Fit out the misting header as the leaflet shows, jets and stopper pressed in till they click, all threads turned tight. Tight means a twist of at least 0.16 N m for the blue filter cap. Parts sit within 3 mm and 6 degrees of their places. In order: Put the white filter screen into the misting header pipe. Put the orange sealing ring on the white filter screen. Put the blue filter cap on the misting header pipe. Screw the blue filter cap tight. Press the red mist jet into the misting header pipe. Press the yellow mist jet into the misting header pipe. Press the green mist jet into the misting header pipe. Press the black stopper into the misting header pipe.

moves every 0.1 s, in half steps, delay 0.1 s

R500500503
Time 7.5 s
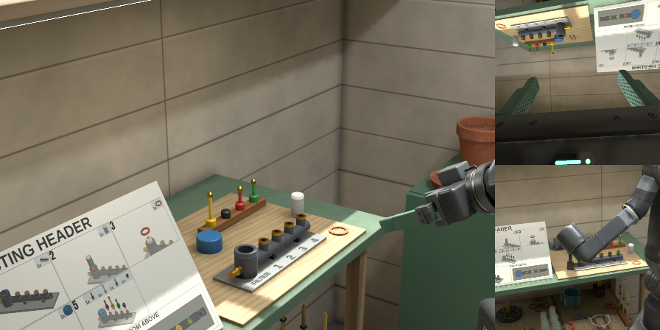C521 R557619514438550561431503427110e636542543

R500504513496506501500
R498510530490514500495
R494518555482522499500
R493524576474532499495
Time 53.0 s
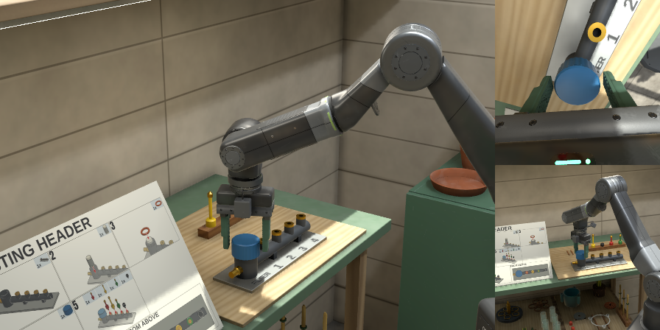C521 R495679603500600500600500494070e568572570

R503498498502396499500
R502498499502396499500
R502500499500396500500
R502498499500398500500
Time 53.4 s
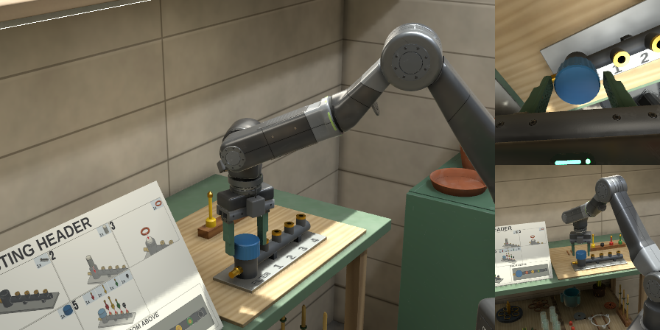C521 R495679603500600501575500566070e568572570

R502498499502398499500
R502498499502396499500
R503498498500396500500
R503498498500396500500
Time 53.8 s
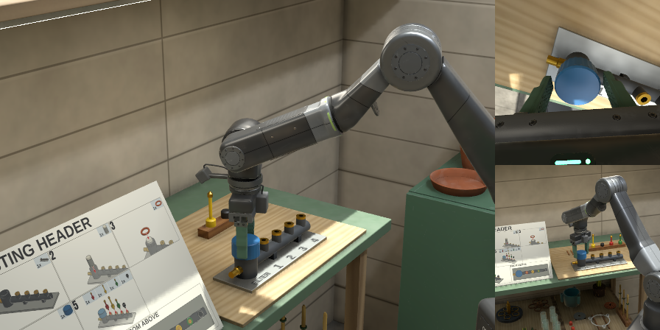C521 R495679603500600501507499600070e567572570

R502498499500396500500
R502498499502396499500
R503498500502396499500
R503498498500396500500
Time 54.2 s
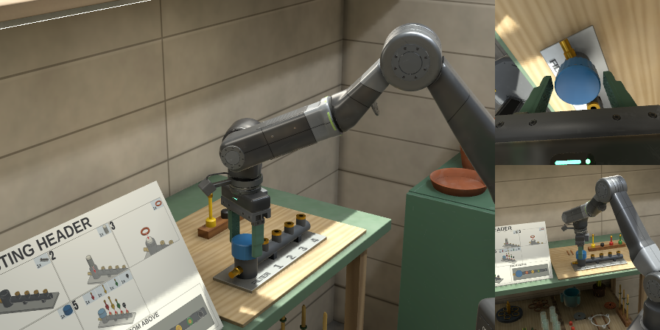C521 R495679603500600500435500576070e568572570

R502498499500396500500
R502498499500396500500
R502498499500396500500
R502498499500404500500
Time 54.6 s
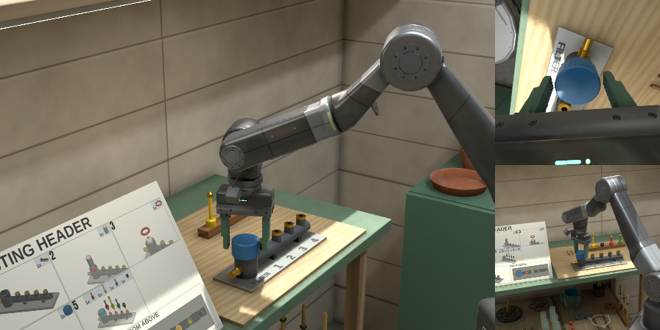C521 R495679603500600500400500508070e567572570

R502498499502440499500
R503498498501478502500
hold
R503498500500500500483
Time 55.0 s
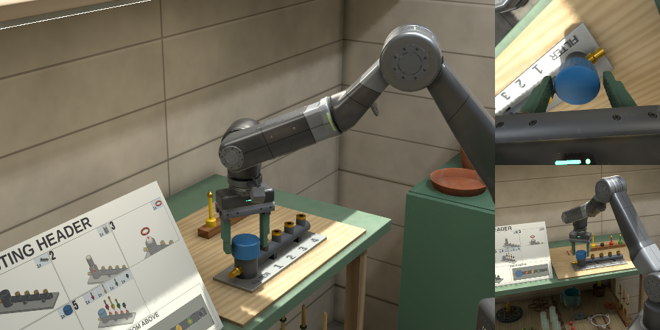C521 R495679603500600500408500462070e568572570

hold
hold
hold
R503498498
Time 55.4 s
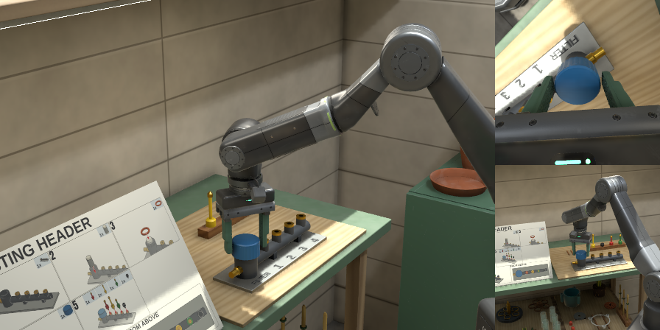C521 R495679603500600500408500462057e567572570

hold
R503498498500508500495
R503498498500548500500
R503498498500588500500
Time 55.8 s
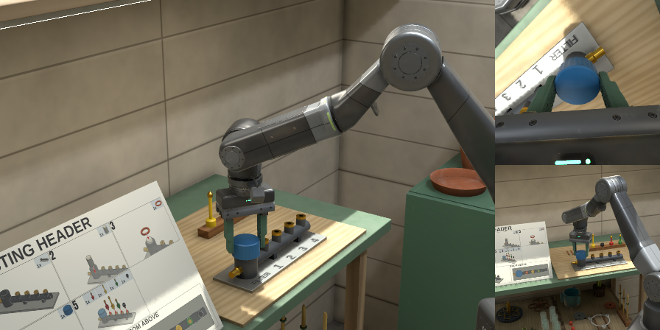C521 R495679603500600500405500468057e567572570

R503498498501606502500
R503498498501610502500
R503498498500610503500
R503498498500610503500
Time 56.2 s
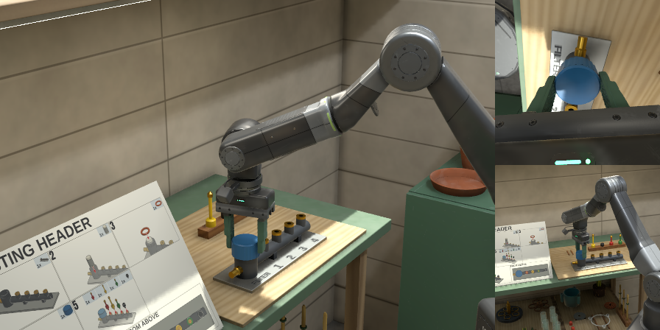C521 R495680603500600501411500545057e567572570

R502498499500612503500
R502498499501612502500
R502498499501610502500
R502498499501610502500
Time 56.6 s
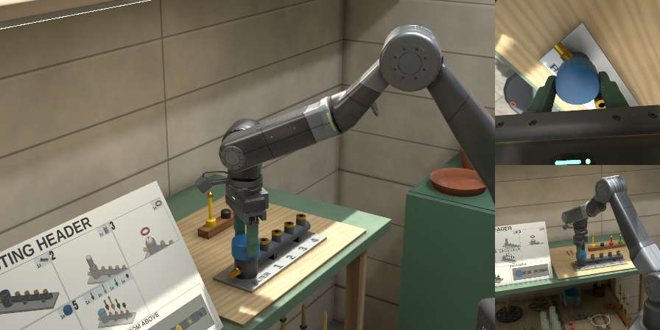C521 R495680603500600500473500596057e567572570

R502498499501610502500
R502498499501608502500
R502498499501590502500
R502498499501572502500
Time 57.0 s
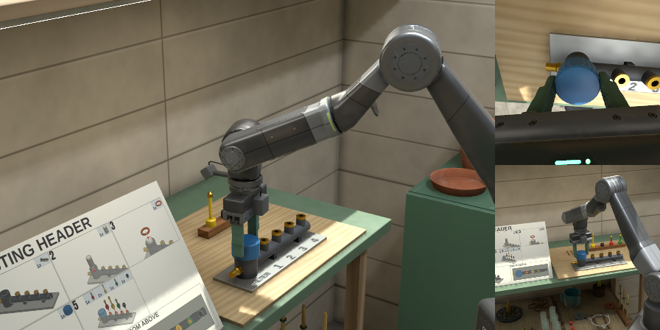C521 R495680603500600500550500586057e567572570

R502498499501562502500
R502498499501560502500
R503498498498562501500
R502498499500562500500
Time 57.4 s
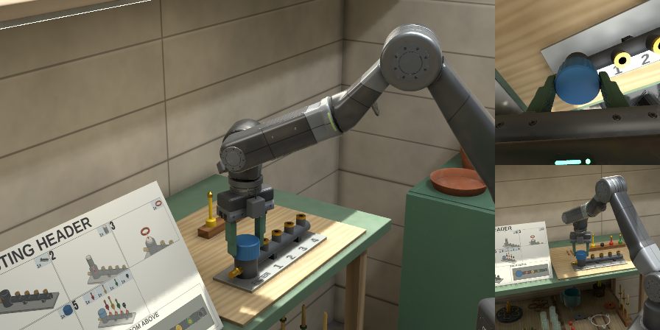C521 R495680603500600501583500555058e567572570

R503498500500564500500
R502498499498560501500
R504498499500540500500
hold
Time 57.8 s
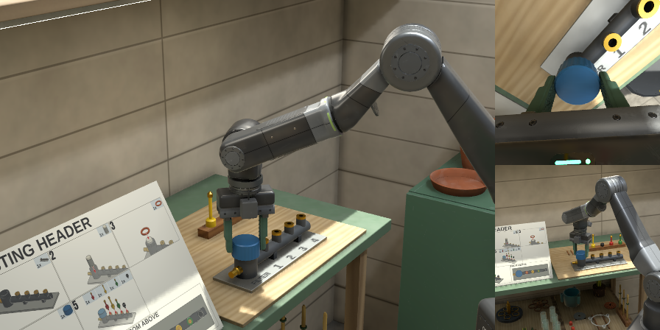C521 R495680603500600500599500516058e567572570

hold
R503498500500516500500
R503498500500528500500
R503498500500522500500
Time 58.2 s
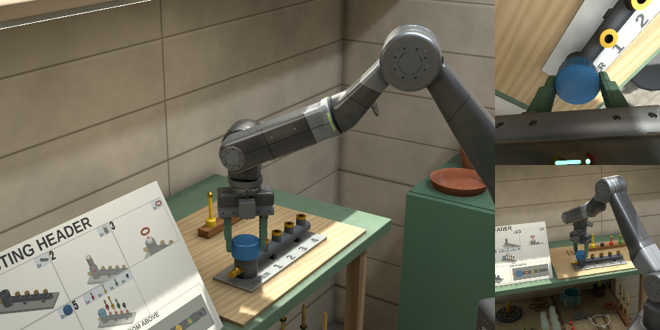C521 R495680603500600500600500507057e567572570

hold
hold
R504498499500504500513
hold
hold
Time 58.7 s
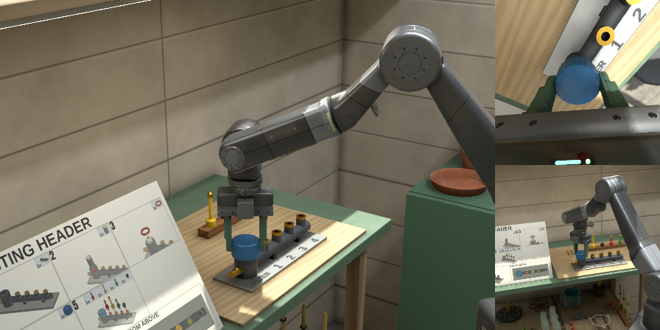C521 R495680603500600500600500501057e567572570

hold
R502496499
R500480497
R501460502501498502497
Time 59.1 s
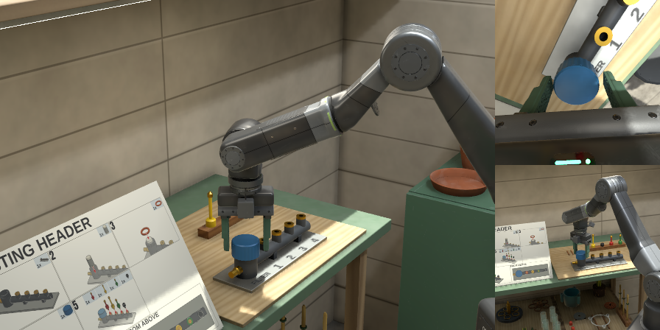C521 R496679603500600500600500500070e567572570

R503450523508486504500
R503452550513474507500
R504474580516466508500
R505496602519462508489
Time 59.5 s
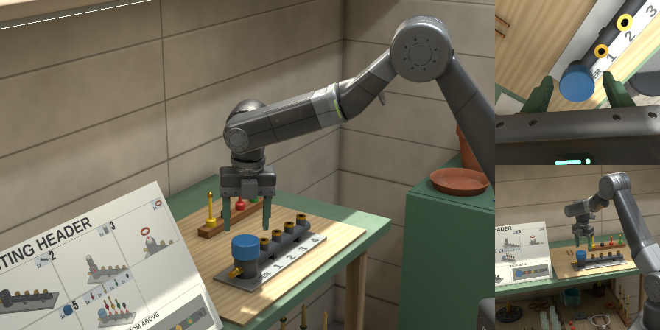C521 R496670611496600506599503513067e572569571

R504510610520460510500
R504510610520460510496
R504510610520460510500
R504508610520460510495
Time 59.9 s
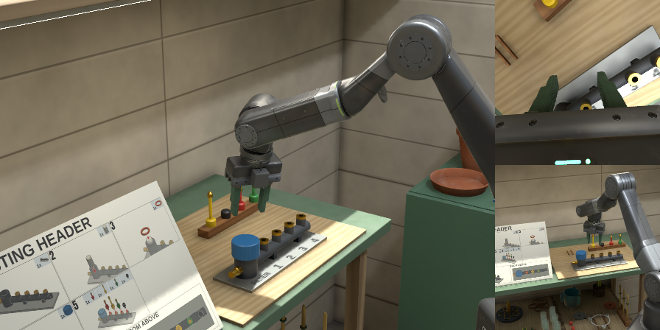C521 R496672635486597517590506542053e573570579

R504508610520462510500
R503508609521462511496
R503508606521460511500
R502512604519462511500
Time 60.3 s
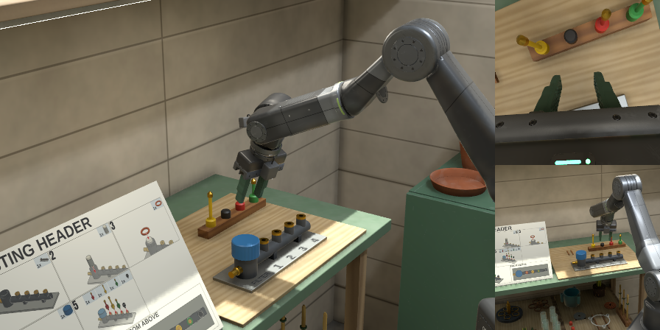C521 R496674659472593525573504568044e574573590

R495524589514470509500
R490536569511480504500
R486536541507490502500
R489530521502496503497
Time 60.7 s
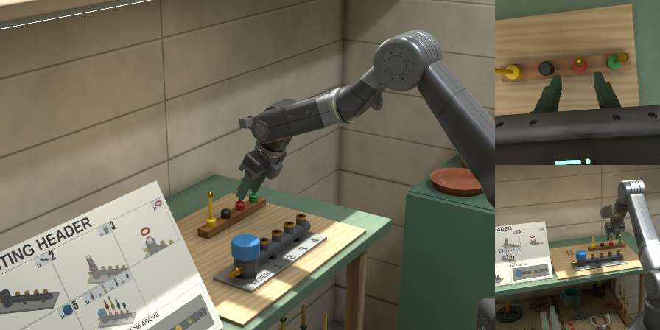C521 R494681677463589527558500581044e572581601

R495516506501500502500
hold
hold
hold
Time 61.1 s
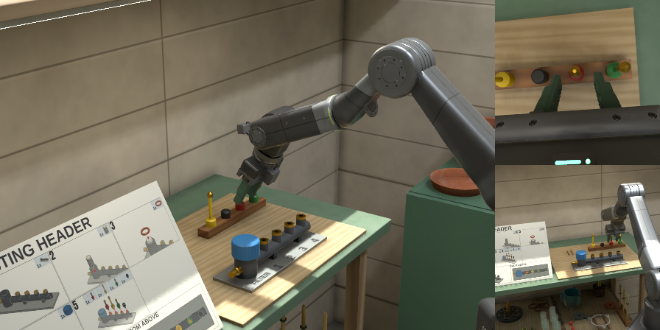C521 R493684679462588527558500581041e570585604

hold
hold
R496510501500500500496
R491522505500500500493
R490526507
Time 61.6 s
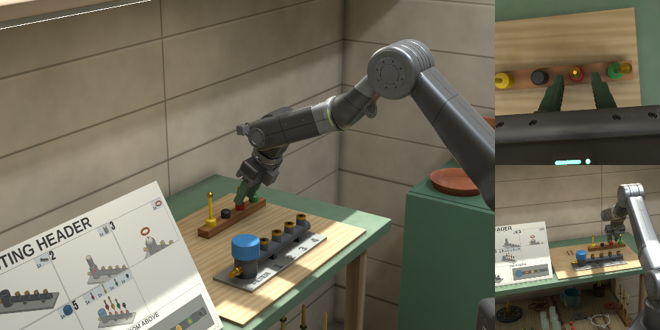C521 R492685679462588527558500581034e570586604

R492518506
R497510502
hold
hold
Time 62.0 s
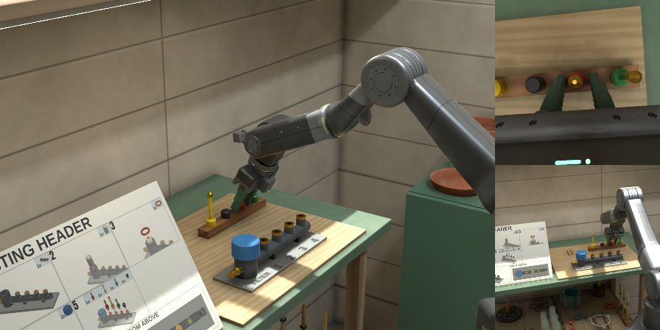C521 R491690680462588527558500581034e567590606

R502496499500500500478
hold
hold
hold
hold
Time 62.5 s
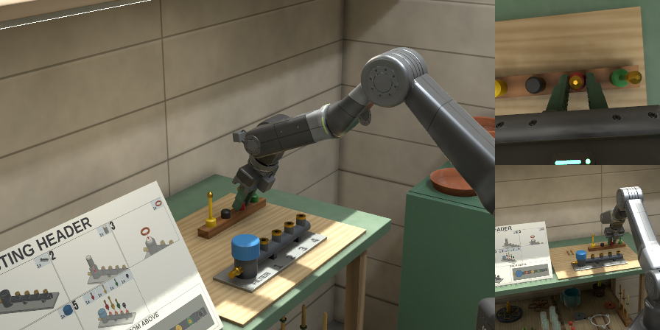C521 R490689680462588527558500581023e567590606

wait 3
R503480498
R502464496
R505448486500498500500
R508446471500494500500
